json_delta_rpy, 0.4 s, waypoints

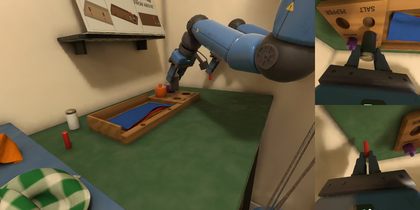R 498 -330 117, 52 -4 -85, 8 100 0, 13. L 554 -70 122, 56 -16 -81, 28 96 0, 39. Base. Camera 170 531 249, 59 -74 -33, -79 -61 -6

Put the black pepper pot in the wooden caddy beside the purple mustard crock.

{"right": {"position": {"x": 0.0, "y": -0.1, "z": 0.0}, "rotation": {"roll": 0.0, "pitch": 0.0, "yaw": 0.5}, "grip": 0.08}, "left": {"position": {"x": -8.2, "y": -67.6, "z": -10.6}, "rotation": {"roll": -0.2, "pitch": 0.1, "yaw": -3.2}, "grip": 0.31}, "base": {"forward": 0.0, "left": 0.1, "turn_left": 0.0}}
